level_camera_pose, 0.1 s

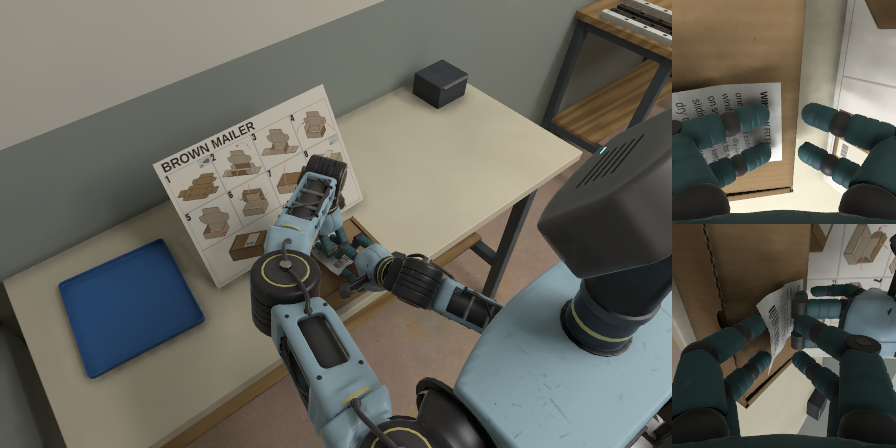R 13 802 604, -48 58 66, -33 -82 47, 21, tips 18 -22 131, 19 16 131, -19 15 131, -19 -20 131. L -50 848 691, -8 99 13, -57 -15 81, 21, tips 19 20 109, 19 -18 108, -19 -18 108, -19 19 109. Base. Camera 1720, -1 75 66, 100 2 0
R503700401452558566467418547021t500500500i500500500m500500500r500500500 L488712423492599513443485581021t500500500i500500500m500500500r500500500 B500500500

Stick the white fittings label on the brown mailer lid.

R503700402453558566467418547043t500489500i500512500m500512500r500489500 L487714423491599513443485580027t500499500i500494505m500495505r500500501
